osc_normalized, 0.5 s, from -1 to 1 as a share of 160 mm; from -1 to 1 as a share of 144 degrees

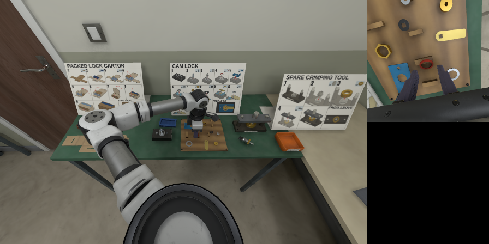R 680 -64 44, -1 0 -100, -100 0 1, 38. Base. Head 0 50. Camera 247 0 640, 64 0 -77, 0 -100 0

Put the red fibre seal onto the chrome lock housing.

[0.005, 0.001, -0.054, 0.000, 0.000, 0.004, 0.30, 0.000, 0.000, 0.000, 0.000, 0.000]
